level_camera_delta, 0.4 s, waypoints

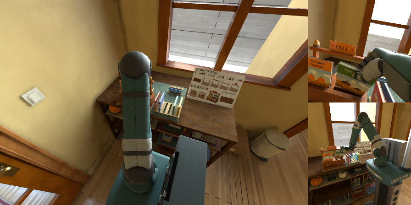R -94 596 709, -35 73 59, 44 -43 79, 2, tips 15 35 124, 16 59 126, 7 45 62. Base. Head -70 47. Camera 843, 0 73 68, 100 0 0

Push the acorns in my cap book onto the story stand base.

R505499511486502502498t502513496i502487495m500500500
